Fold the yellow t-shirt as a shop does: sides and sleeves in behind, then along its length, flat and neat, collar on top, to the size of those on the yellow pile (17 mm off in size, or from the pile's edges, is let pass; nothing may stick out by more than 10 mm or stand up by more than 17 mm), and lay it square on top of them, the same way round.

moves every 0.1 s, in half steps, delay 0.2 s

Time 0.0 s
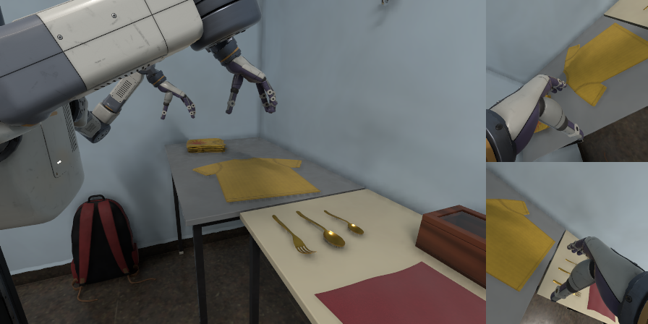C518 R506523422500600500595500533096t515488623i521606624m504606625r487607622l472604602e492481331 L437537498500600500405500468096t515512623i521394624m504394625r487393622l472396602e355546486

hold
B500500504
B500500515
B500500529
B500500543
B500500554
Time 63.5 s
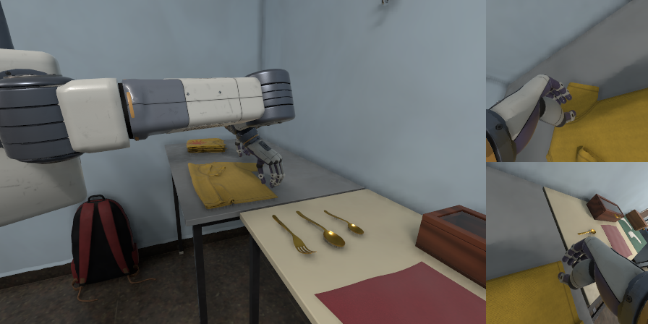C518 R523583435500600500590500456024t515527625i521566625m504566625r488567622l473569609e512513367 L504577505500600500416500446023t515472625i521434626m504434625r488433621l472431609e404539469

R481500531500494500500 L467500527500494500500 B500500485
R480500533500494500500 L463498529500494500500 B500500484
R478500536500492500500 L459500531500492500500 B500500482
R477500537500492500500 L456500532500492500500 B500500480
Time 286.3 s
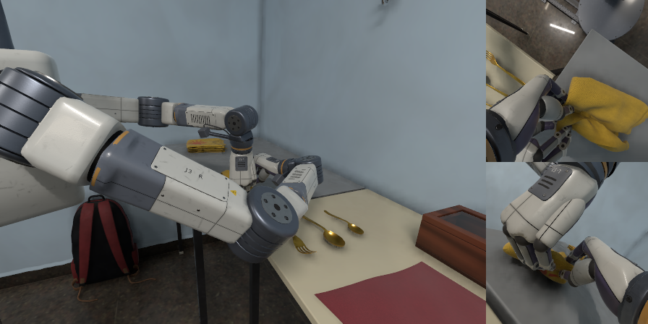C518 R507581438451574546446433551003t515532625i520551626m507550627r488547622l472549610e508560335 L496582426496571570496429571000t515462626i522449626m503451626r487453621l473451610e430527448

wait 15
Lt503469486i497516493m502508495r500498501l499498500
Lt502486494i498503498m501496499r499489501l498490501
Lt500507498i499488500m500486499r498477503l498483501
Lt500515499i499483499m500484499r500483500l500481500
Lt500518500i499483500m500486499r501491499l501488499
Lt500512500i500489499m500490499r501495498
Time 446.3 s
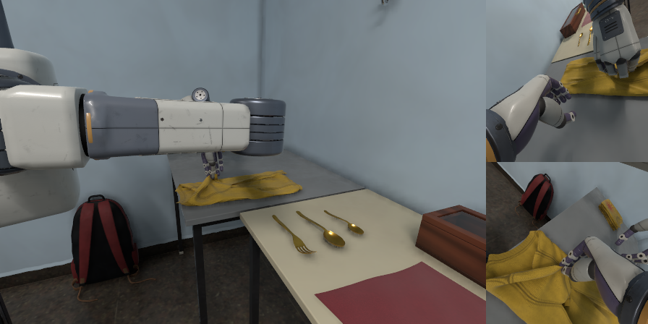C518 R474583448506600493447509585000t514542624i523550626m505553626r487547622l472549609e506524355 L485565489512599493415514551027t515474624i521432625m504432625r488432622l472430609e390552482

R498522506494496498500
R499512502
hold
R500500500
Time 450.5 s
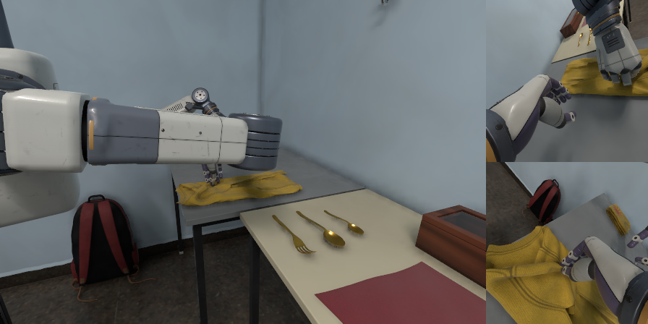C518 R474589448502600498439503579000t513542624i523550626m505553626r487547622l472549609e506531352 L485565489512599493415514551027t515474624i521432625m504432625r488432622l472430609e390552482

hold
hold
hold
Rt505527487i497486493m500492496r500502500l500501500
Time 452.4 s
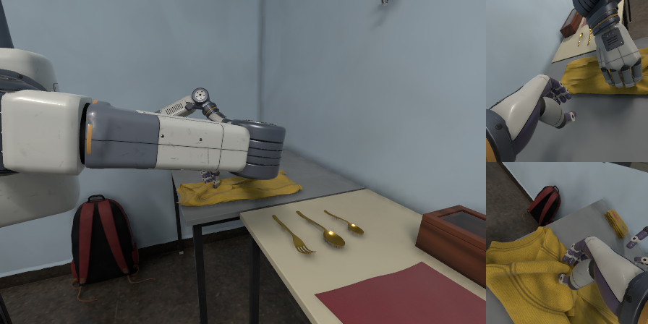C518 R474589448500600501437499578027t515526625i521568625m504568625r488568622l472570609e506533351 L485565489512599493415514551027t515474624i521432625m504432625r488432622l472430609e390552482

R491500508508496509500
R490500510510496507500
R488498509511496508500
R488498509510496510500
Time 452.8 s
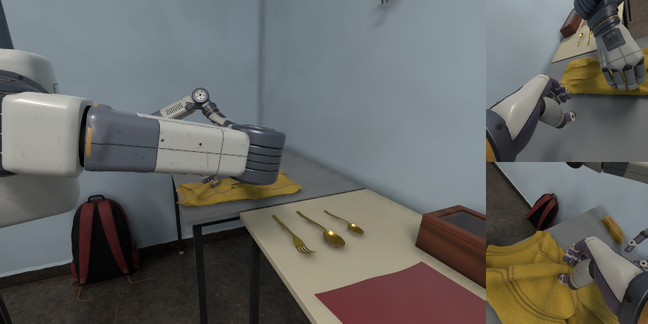C518 R471589450494600507435491575027t515526625i521568625m504568625r488568622l472570609e506536350 L485565489512599493415514551027t515474624i521432625m504432625r488432622l472430609e390552482

R490500510508496509500
R491500508508496506500
R494496505505500504500 L502500501
R497486500502508501500 L504500501500498500500
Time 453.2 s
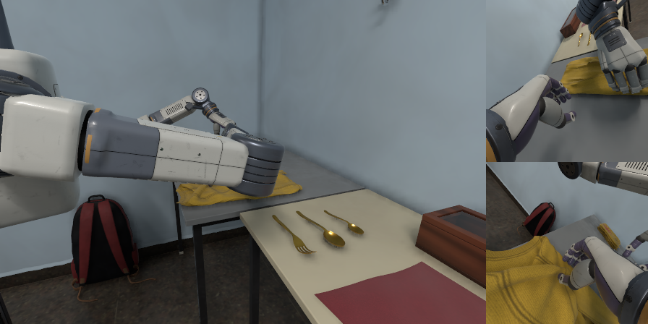C518 R469589452487598514433481572027t515526625i521568625m504568625r488568622l472570609e505541350 L485565489512599493415514551027t515474624i521432625m504432625r488432622l472430609e390552483

R502478497499512502500 L507500500500496500500
R506476495497516500500 L509500502500494500500
R508474496498516499500 L510498503
R510472493498518499500 L509498504500496497500
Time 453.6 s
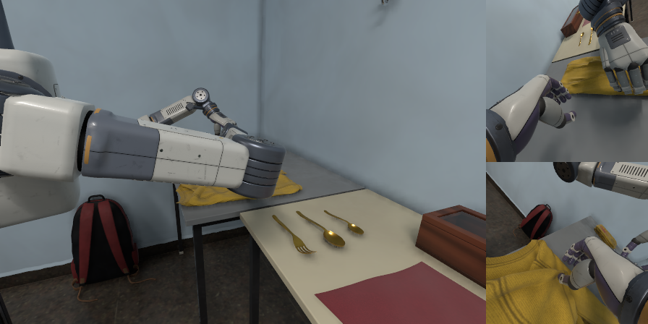C518 R468586452487598515437480575027t515526625i521568625m504568625r488568622l472570609e506539349 L486565489512599493414514550027t515474624i521432625m504432625r488432622l472430609e390552482

R517472490497520500500 L510498503500494497500
R520472490497522500500e514462481 L510500503500492500500
R524472488496522499500 L513500502500492500500
R528470486496522499500 L513500502500494497500
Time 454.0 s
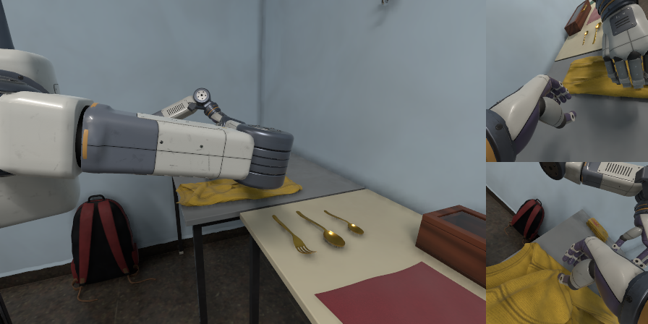C518 R471580451489598515448481583027t515526625i521568625m504568625r488568622l472570609e509533345 L488565490514599493413515546027t515474624i521432625m504432625r488432622l472430609e391552482

R534472485497524500500 L513498502500494497500
R538474483497526500500 L514498505498492499500
R542476481496526499500 L515498504500492500500
R546474482496526499500 L515500504501492498500
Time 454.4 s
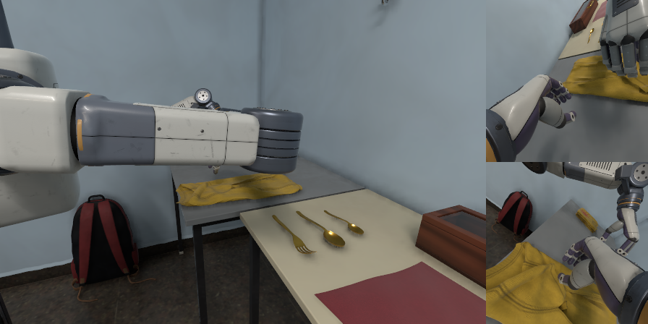C518 R478573448492599514465484592027t515526625i521568625m504568625r488568622l472570609e512524339 L491565491515599493410516541027t515474624i521432625m504432625r488432622l472430609e393551481

R549478482496526499500 L514500505500492497500
R554480481496526499500e507474475 L514500505498492499500
R557482481496526499500e507472475 L515500504498492499500
R558484479497526498500 L516500502501494498500
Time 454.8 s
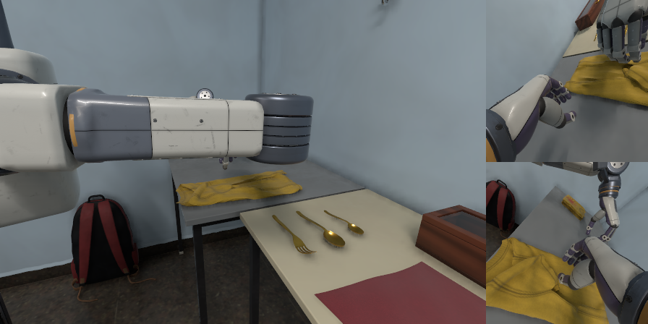C518 R487569444495599513482486597027t515526625i521568625m504568625r488568622l472570609e514520335 L494564492516599494408517536027t515474624i521432625m504432625r488432622l472430609e394551481

R558486479497526498500 L515500504501494498500
R559488482496524499500 L514496505500492497500
R560492483496524499500 L512500504498492499500
R559494485497524500500 L512500504498492499500
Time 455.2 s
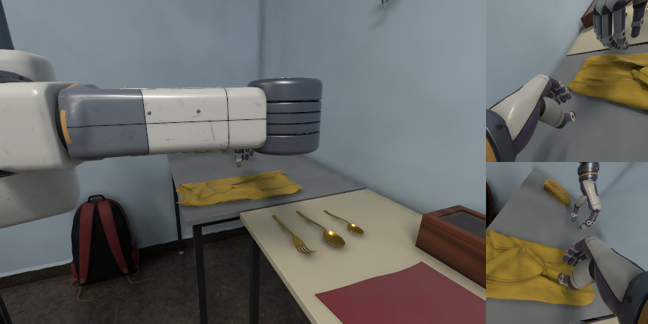C518 R500565440498599511501489599027t515526625i521568625m504568625r488568622l472570609e515515329 L497564492517598495407518532027t515474624i521432625m504432625r488432622l472430609e396551481

R559494485497524500500 L513498502501492498500
R556496485497524498500 L513498502501494498500
R552498487497522498500 L513500502498494499500
R551500489496520499500e500486497 L512500504498494499500
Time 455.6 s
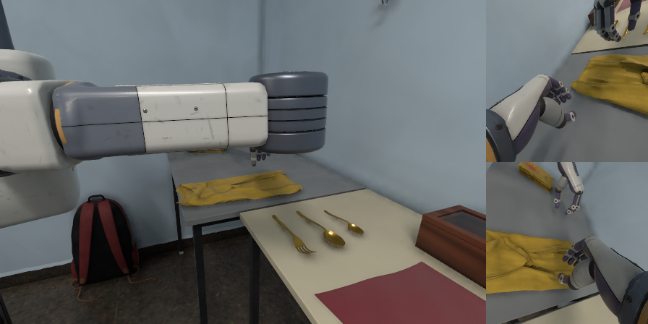C518 R514563436500600509521492597027t515526625i521568625m504568625r488568622l472570609e515514325 L500564493519598496405519525027t515474624i521432625m504432625r488432622l472430609e398551480

R547500491497518500500e500490500 L510500503501494498500
R543500493498518499500e500496500 L509500502
R538502493498516499500e500498500 L509500502500496500500
R534502495498514499500 L508500503498496499500
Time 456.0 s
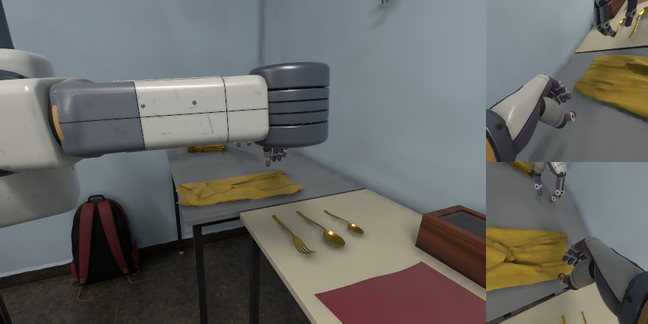C518 R525563433501600506535494593027t515526625i521568625m504568625r488568622l472570609e515512325 L503564494520598496404520521027t515474624i521432625m504432625r488432622l472430609e399551479

R524502498498510499500 L506500502
L502500501500498500500
L500498500
R500500500500500500500
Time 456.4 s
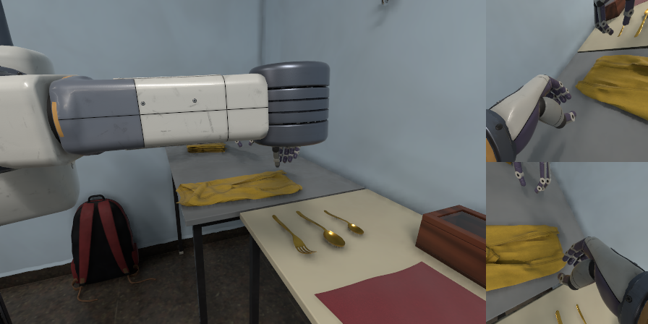C518 R531564432502600505544495590027t515526625i521568625m504568625r488568622l472570609e515512325 L504564494520598496404521519027t515474624i521432625m504432625r488432622l472430609e400550479

hold
R502502501500498500500 L505504496502502501500
R504508505500496500500 L514510488503506502500
R506514512499492502500 L523514480504510501500
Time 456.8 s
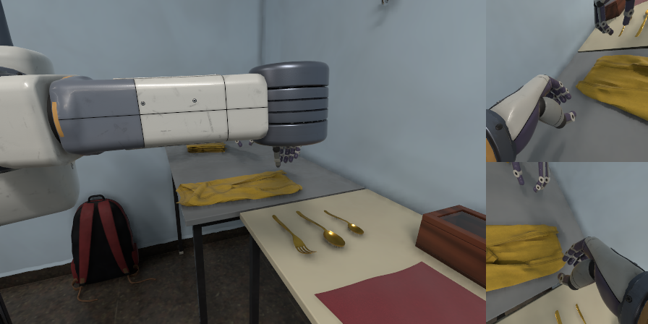C518 R531564432502600505543495590027t515526625i521568625m504568625r488568622l472570609e515512325 L504564494520598496404521519027t515474624i521432625m504432625r488432622l472430609e400550479

R508518513497490500500 L527516478506512502500
R506520515498488499500 L528518476508514503500
R506522515500488500500 L528520473508514503500
R509522514500486500500 L528522473508516503500
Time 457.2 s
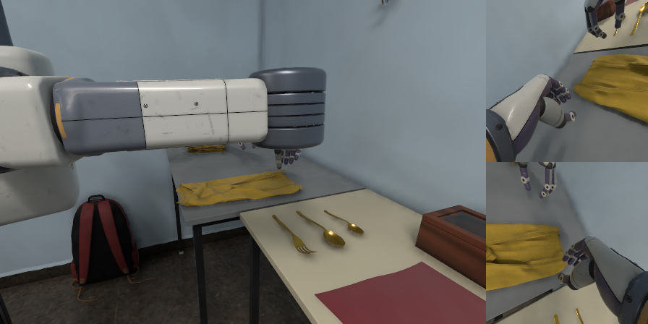C518 R532567435502600504538496592027t515526625i521568625m504568625r488568622l472570609e515514328 L509567490518598498405518527027t515474624i521432625m504432625r488432622l472430609e406549476

R509524514499486502500 L529526475508516503500
R506526515497484500500 L529526475508518503500
R506528515497484500500 L528526476509518504500
R505528514500484500500 L524526478509518504500
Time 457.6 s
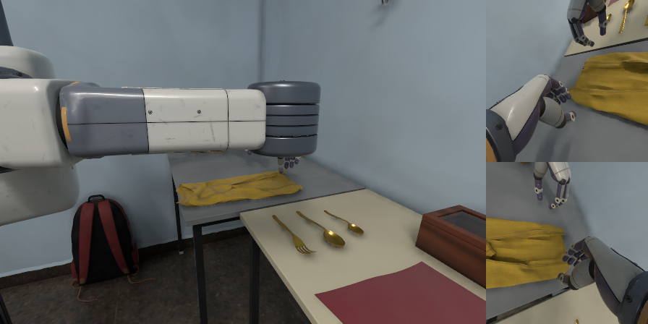C518 R534572438501600503528497596027t515526625i521568625m504568625r488568622l472570609e514518333 L515572485516599502409514539027t515474624i521432625m504432625r488432622l472430609e413548472

R506528512500484500500 L523528480510518503500
R504530511497484500500 L519526482510518503500
R503528510497486500500 L516528485509518504500
R502526507500486500500 L514526488508516503500
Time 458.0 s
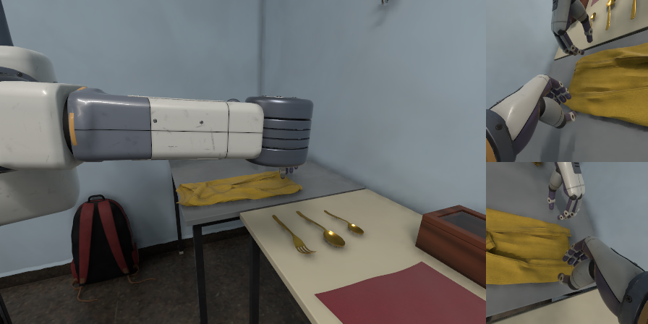C518 R535578441500600502516498599027t515526625i521568625m504568625r488568622l472570609e513523337 L521578480513599507415508552027t515474624i521432625m504432625r488432622l472430609e420546468

R504526505500486500500 L511524488508516503500
R502526504499488502500 L508524489508514503500
R502522504497490500500 L506522492506512502500
R502520504 L504520495
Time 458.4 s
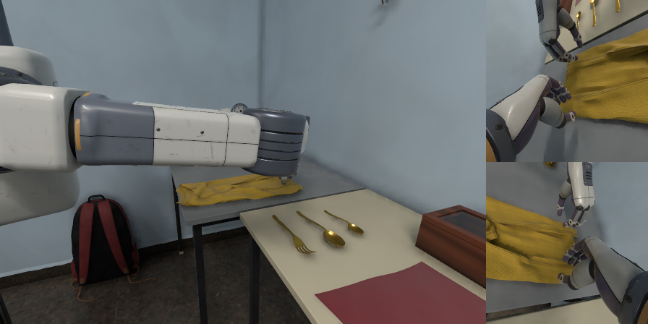C518 R536584442500600501505499600027t515526625i521568625m504568625r488568622l472570609e511528341 L523584478512599512422502562027t515474624i521432625m504432625r488432622l472430609e425544464

R500516503 L501516498
R499516502 L501516498500500500500
R500516500 L501516498
R500516500 L501514498
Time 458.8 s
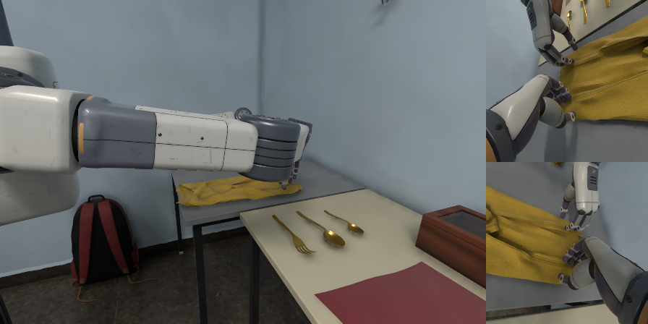C518 R536588443500600500502500600027t515526625i521568625m504568625r488568622l472570609e510530343 L524588477511598513424500565027t515474624i521432625m504432625r488432622l472430609e426544462

R500512500 L500512500
R500508500 L500510500
R500506500e501496498
L500504500
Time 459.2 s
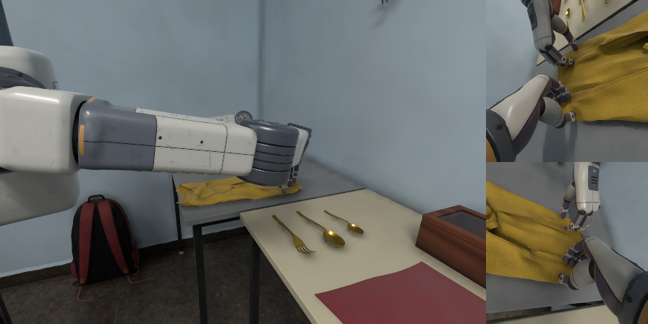C518 R536591443500600500502500600027t515526625i521568625m504568625r488568622l472570609e510532343 L524590477512598513424500565027t515474624i521432625m504432625r488432622l472430609e426545462

hold
Li501500501
Rm500501500
hold
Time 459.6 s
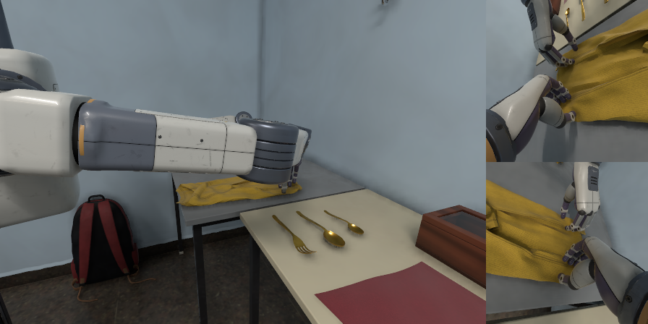C518 R536591443500600500502500600027t515526625i521567625m504568625r488568622l472570609e510531343 L524591477512598513424500565027t515474624i521432626m504432625r488432622l472430609e426546462

Rt500506500i500495500m500496500r500495500l501495500 Lt500495500i500506500m500505500r500505500l500505500
L499502502
Ri500495500r500495500l500495500 Li500507500m500505500r500505500l500506500
Rt500505500i500494500m500496500r500495500l500495500 Lt500496500i500507500m500505500r500505500l500506500
Rt500505500m500496500r500495500l500495500 Lt500496500i500507500m500505500r500505500l500506500
Rt500505500i500494500m500496501r500495500l500495500 Lt500496500i500508499m500505500r500505500l500506500
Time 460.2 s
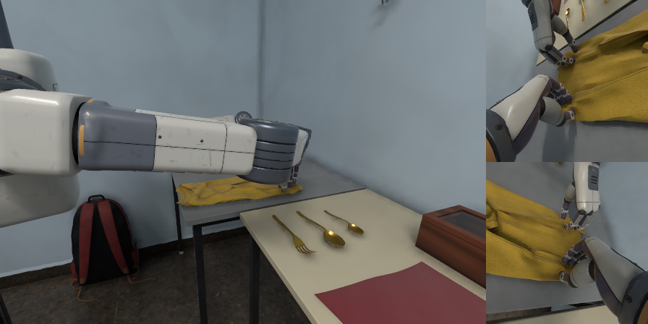C518 R536591443500600500502500600017t515531625i521563626m504564625r488563622l472565609e510531343 L524590477512598513424500565017t515470624i521438626m504437625r488437622l472436609e426546462

Rt500506499i500493499m500496500r500495500l500495500 Lt500496500i500508499m500506500r500505500l500506500
Rt500506499i500493499m500495500r500495500l500495500 Lt500496500i500508499m500506500r500505500l500506500
R501502498t500505500i500493500m500494500r500494500l500495500 Lt500495500i500507499m500506500r500505500l501506500
Rt500504500i500494500r500494500l500495500 Lt500495500i500507499m500506500r500505500l501506500
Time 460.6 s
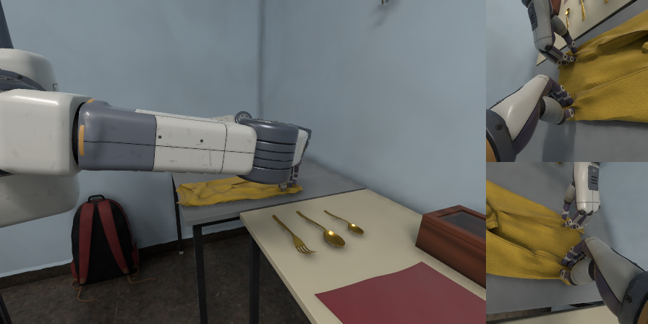C518 R536591443500600500502500600006t515537624i521557626m504559625r488557622l472559609e510531343 L524590477512598513424500565006t515466624i521445626m504443626r488443622l472443610e426546462

Rt500504500i500492499m500495500r500494500l500495500 Lt500494499i500506498m500506499r500505500l501505500
Rt500507500i500492498m500494500r500494500l500495500 Lt500493499m500506499r500505500
Rt500508499m500494499l501496500 Lt501492498i499505499m500503499r500505500
Rt500504499i499496499m500493499 Lt502479493i498510496m500506497
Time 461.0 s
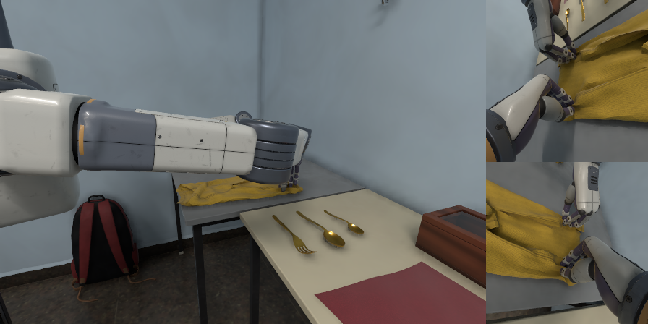C518 R536591443500600500502500600000t515538625i522553626m504554626r487550622l472553609e510531343 L524591477512598513424500565000t515464625i522450625m504449626r488449622l473450610e426546462

Rt502516494i498491496m500494497 Lt504469487i498516493m501509495
Rt503528489i498485494m501492496l500499500 Lt504466484i498519491m501510494
R502500501t505537483i497480491m501490494 L503500500
R502496501 L503496500m500509495
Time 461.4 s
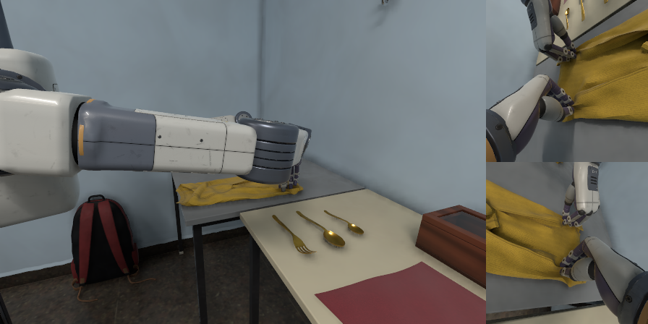C518 R536591443500600500502500600000t514538626i521551626m504551627r487547622l473549609e510531343 L524591477512598513424500565000t514463625i520450625m504450626r488453622l473451610e426546462

R502492501i494484492 L500494500
R500490500 L500490500
R500488500 L500488500
R500488500 L500486500
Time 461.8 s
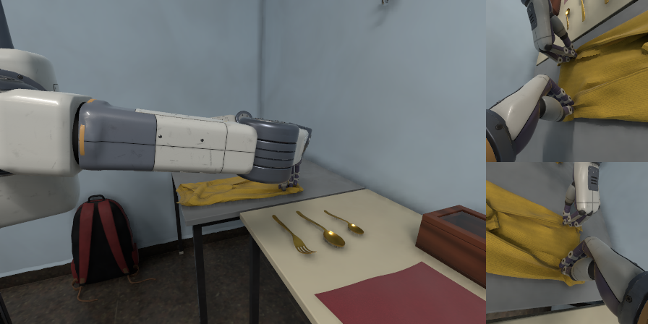C518 R536590443500600500502500600000t513542625i523548625m504552626r487547622l472549609e510530343 L524590477511598513424500565000t513462625i521450626m504450626r488453622l473451610e426545462

R500490500 L500490500
hold
hold
hold
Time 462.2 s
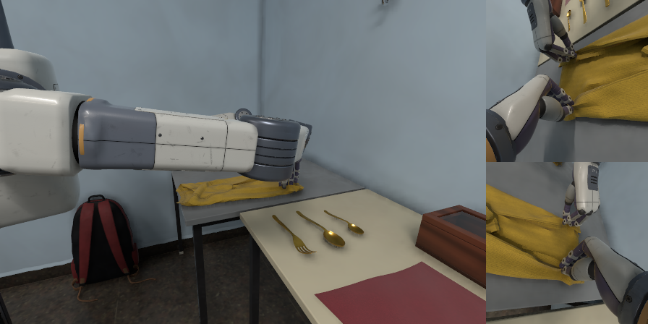C518 R536588443500600500502500600000t513542625i522549625m503552626r487547622l472549609e511529342 L524587477511598513424500565000t513462625i521450626m504450626r488453622l473451610e426545463

hold
R500498503506498499500 L502498497497500498500
R498498506510496500500 L504498495494502495500
R497500508512496501500 L503500492490502493500
R497500510514496501500 L504500491489502492500
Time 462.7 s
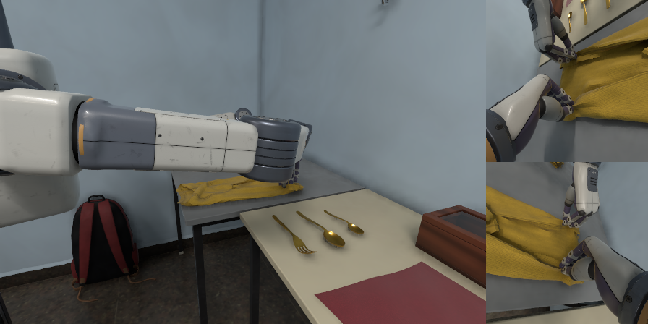C518 R536588443500600502501498600000t513542625i522549625m503552626r487547622l472549609e511530342 L524587477513599511425502566000t513462625i521450626m504450626r488453622l473451610e426545463

R498500509517496500500 L504500491487502490500
R498500509519496502500 L503502490487502490500
R498502509519496502500 L503502490487502490500
R497504510520494500500 L503502492486502489500
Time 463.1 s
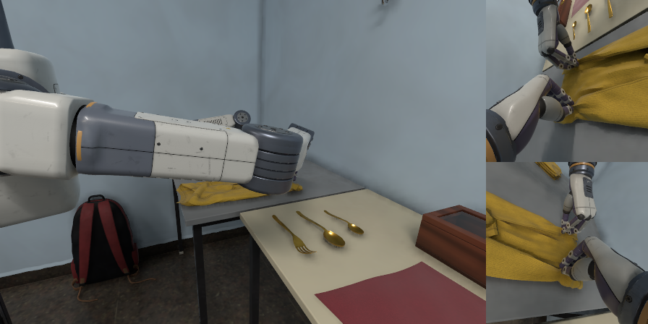C518 R535588446499599515498485599000t513542625i522549625m503552626r487547622l472549609e511535339 L526587474520598502426514566000t513462625i521450626m504450626r488453622l473451610e425547462

R497504508520494500500 L503504492484502488500
R498504506520496500500 L503506492486502489500
R498506506520496500500 L503506492486502489500
R498508506517496500500 L502506494487502490500
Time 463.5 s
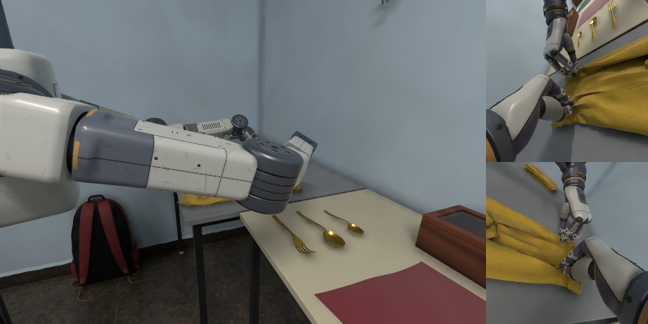C518 R535588448498596529494471595000t513542625i522548625m503552626r487547622l472549609e510541336 L527588472528596491429527565000t513462625i521450626m504450626r488453622l473451610e424550461

R499508504510496500500 L502506494492502494500
R498506506504498501500 L502506494
R498504506 L501506496
R499504504 L501506498
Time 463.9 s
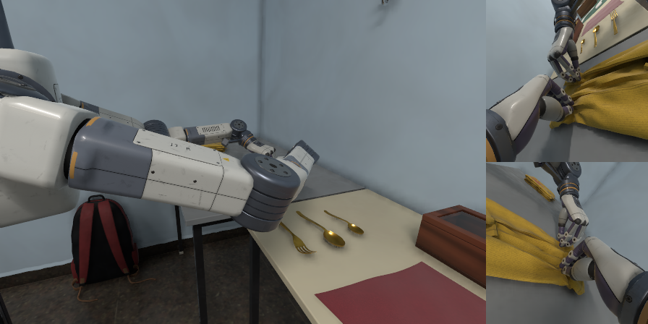C518 R534589450497593537492463592000t513542625i522548625m503552626r487547622l472549609e508546335 L527589470532593485431534564000t513462625i521450626m504450626r488453622l473451610e425551460

L501502498
hold
hold
hold
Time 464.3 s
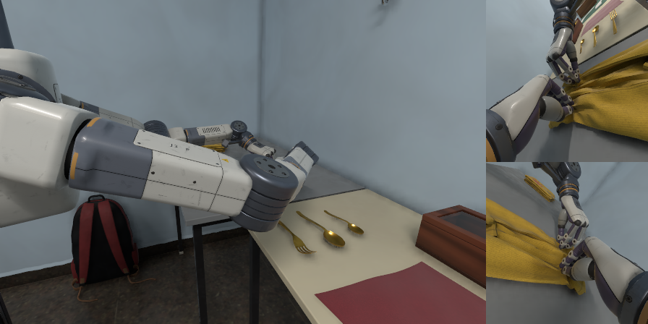C518 R534590450497593537492463592000t513542625i522548625m503552626r487547622l472549609e508546336 L527589470532593485431534564000t513462625i521450626m504450626r488453622l473451610e425551460

R502500497497500500500 L499500504502500501500
R503498492 L498498506
R504494491496502499500 L497494510503500502500
R503494490493502500500 L496494512505500504500
R504492488493502500500 L496494512505500504500
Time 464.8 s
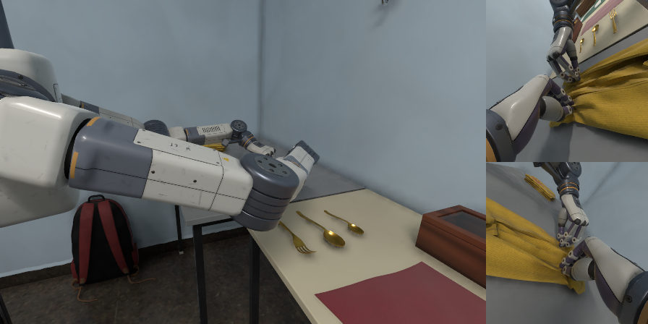C518 R535590449497593536492464593000t513542625i522548625m503552626r487547622l472549609e508546336 L527589471532594486431533564000t513461625i521450626m504450626r488453622l473451610e425551460

R504494488493500500500e509478494 L495494514505500504500
R504492488491500498500e508476496 L495492514506500505500
R505490486490502500500e506478495 L496490515506500505500
R505490486490502500500 L496490515506500505500
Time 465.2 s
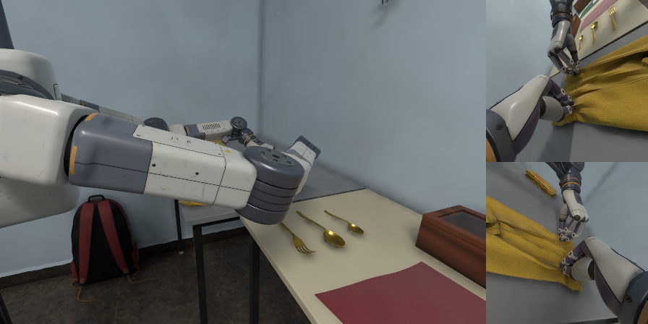C518 R536588446498595531493469595000t513542625i522548625m503552626r487547622l472549609e510542334 L526588474529595489430529566000t513461625i521450626m504450626r488453622l473451610e425549461

R505490486493502500500 L495492514506498505500
R504492488493500500500 L495492514505498504500
R504492488493500500500 L496490512505500504500
R503492490491502498500 L496490512505500504500
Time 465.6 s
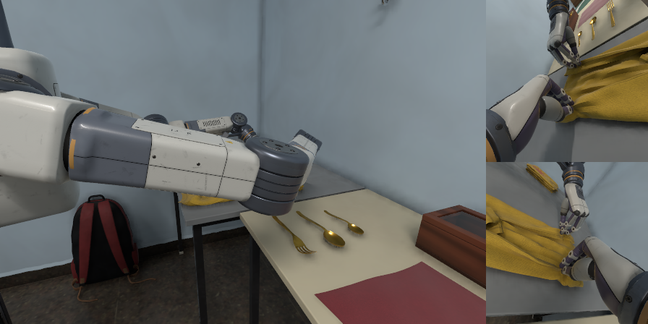C518 R537586443498597524494476597000t513542625i522549625m503552626r487547622l472549609e511537333 L525586477525597494429523566000t513461625i521450626m504450626r488453622l473451610e425546463

R503492490493502500500 L497492510505500504500
R503492492494500501500 L496494509505500504500
R503494492494500501500 L497494508
L498496506502500501500
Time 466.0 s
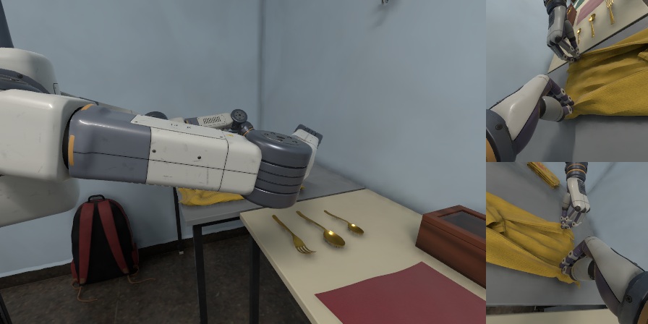C518 R537584441499598519495481598000t513542625i522549625m503552626r487547622l472549609e512534333 L524584480523597498428518567000t513461625i521450626m504450626r488453622l473451610e426544464

hold
hold
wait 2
R499500504503500500500 L502502494498500499500
R497500508506500499500 L504502491497500498500
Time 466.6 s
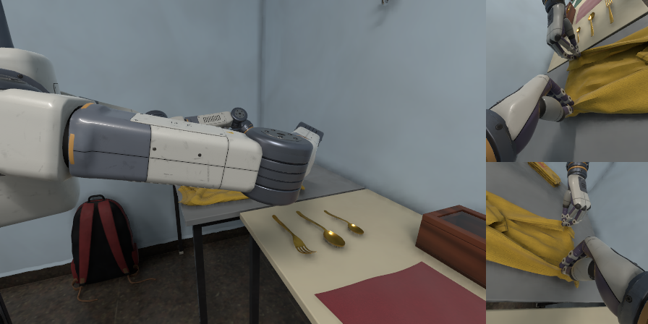C518 R538584440499598517495483598000t513542625i522549625m503552626r487547622l472549609e512534333 L523583480522598498428517567000t513461625i521450626m504450626r488453622l473451610e426543464

R497502510507500500500 L504502488495500496500
R496504512507498500500 L505502486495500496500
R495506514507498500500 L505504486495500496500
R495506514510498500500 L506506485494500495500
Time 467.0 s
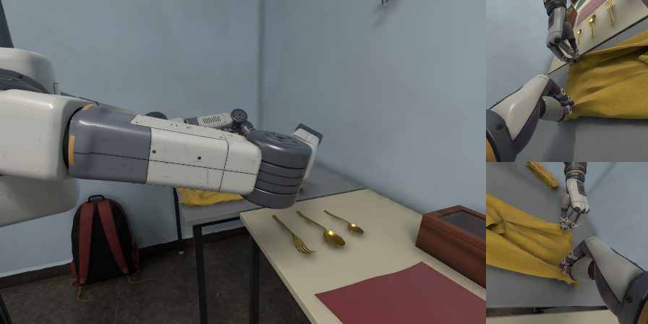C518 R537584442499598521494479598000t513542625i522549625m503552626r487547622l472549609e512535333 L524584478524597496428521567000t513461625i521450626m504450626r488453622l473451610e425544463

R496508512510498500500 L505510486494500495500
R497512510509498502500 L505510486494502495500
R496512512510500500500 L505512486492502494500
R497514510510500500500 L504514488494500495500
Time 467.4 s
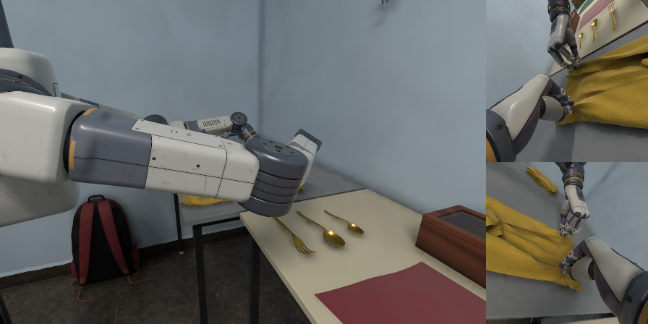C518 R536586445498596528493472596000t513542625i522549625m503552626r487547622l472549609e511539333 L526585475527596492429526566000t513461625i521450626m504450626r488453622l473451610e425547462

R498512509509498502500 L503514490494500495500
R498514506509498502500 L503512492494500495500
R498514506507498500500 L502512494495500496500
R499512504506500499500 L501512496497500498500
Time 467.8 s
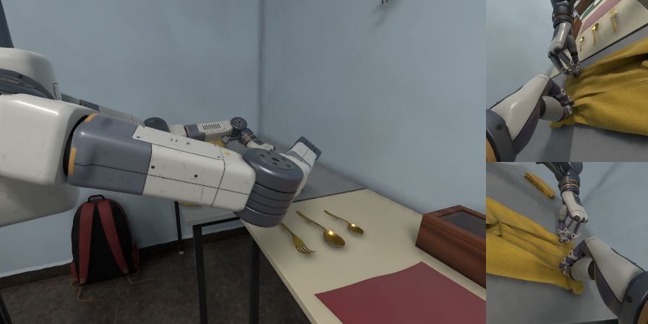C518 R535589447497594535492465593000t513542625i522548625m503552626r487547622l472549609e509544334 L527588472531594486431532565000t513461625i521450626m504450626r488453622l473451610e425549461

R500506503
R500502500502500501500
hold
hold
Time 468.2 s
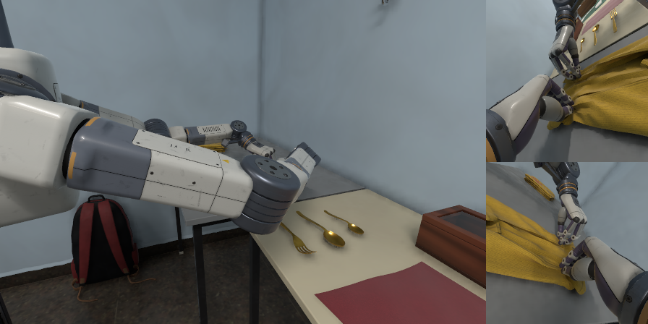C518 R535590448497593537492462592000t513542625i522548625m503552626r487547622l472549609e508546334 L527590472532593485431534564000t513461625i521450626m504450626r488453622l473451610e425550460

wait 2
Rt506532485m501489494 Lt505469485
Rt505523490i498490495m501494496r500504500l499504500 Lt504477491i499512495m501504497r500496500l499496500
Rt503504497i499504500m501503498r500511500l499509500 Lt503494497i500498499m501494499r500493500l499492500
Rt503491499i499512500m501510499r500515500l499517501 Lt502506500i500489500m500490500r499482502l499486500
Rt503488499i498514500m501510499r500511500l500512500 Lt502509500i499487500m500489500r500486501l500486500
